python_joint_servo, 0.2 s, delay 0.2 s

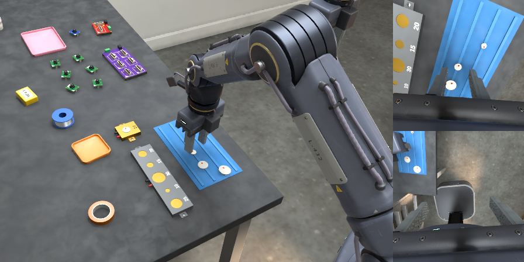R joints -31 24 -4 88 -16 78 32, 438 -80 1073, 0 0 -100, 0 -100 0, 110. L joints -13 56 -7 79 -20 48 27, 568 122 821, 5 1 -100, 7 -100 -1, 37. Torso joints 496. Camera 84 637 1544, 49 -52 -70, -67 -74 8
right.servo_j([-0.544, 0.415, -0.075, 1.537, -0.287, 1.364, 0.557])
right.gripper.move(0.110)
left.servo_j([-0.231, 0.978, -0.128, 1.378, -0.354, 0.832, 0.466])
left.gripper.move(0.037)
torso.move(0.496)

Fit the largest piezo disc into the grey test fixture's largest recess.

left.servo_j([-0.335, 0.937, -0.233, 1.467, -0.299, 0.788, 0.776])
